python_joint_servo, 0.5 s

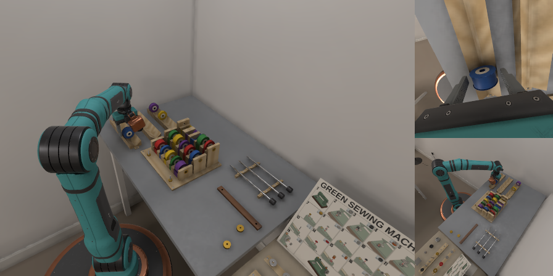R joints -79 -8 114 0 74 146, 160 495 51, 0 0 -100, 92 39 0, 72. Camera 246 -585 811, 24 76 -61, 96 -26 6
arm.servo_j([-1.375, -0.137, 1.991, -0.003, 1.285, 2.548])
arm.gripper.move(0.072)

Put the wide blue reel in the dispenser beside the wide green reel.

arm.servo_j([-1.374, -0.140, 1.976, -0.001, 1.306, 2.546])
arm.gripper.move(0.048)
